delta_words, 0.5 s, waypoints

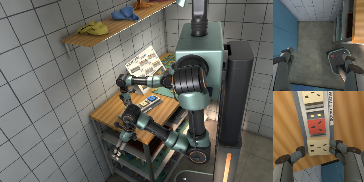R -202 926 1165, 1 100 0, 57 -1 -82, 48, tips 0 -33 145, 12 33 146, -12 33 146. L -176 795 686, -28 96 8, 60 11 79, 126, tips 0 75 145, 12 -74 147, -12 -74 147. Base. Camera 1011, -9 56 82, 99 15 0

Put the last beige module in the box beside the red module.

R left 28 down 16 near 27 ccw 4 close 15t500518495i500485497m500484497 L away 1 B500500500
